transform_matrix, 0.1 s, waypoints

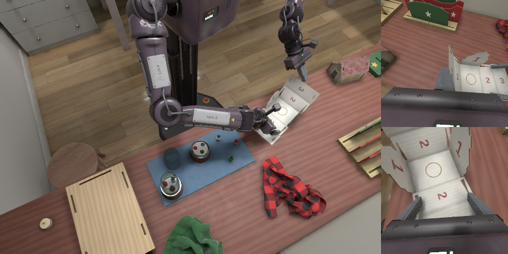R 453 84 17, 13 65 -75, 98 -19 0, 104. L 420 286 137, 72 3 -69, 3 -100 -1, 0. Base. Camera 625 -497 970, -36 27 -89, 62 78 -1
right matrix: 0.144 0.981 0.130 0.453 0.732 -0.194 0.653 0.084 0.666 0.001 -0.746 0.017; gripper: 0.104
left matrix: 0.695 0.033 0.719 0.420 0.016 -0.999 0.030 0.286 0.719 -0.010 -0.695 0.137; gripper: 0.000
base: 0.000 0.000 0.000

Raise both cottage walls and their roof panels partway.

right matrix: 0.159 0.977 0.139 0.451 0.739 -0.211 0.640 0.083 0.655 0.001 -0.756 0.008
left matrix: 0.668 0.035 0.743 0.423 0.021 -0.999 0.028 0.233 0.744 -0.003 -0.668 0.177
base: -0.001 0.001 0.001
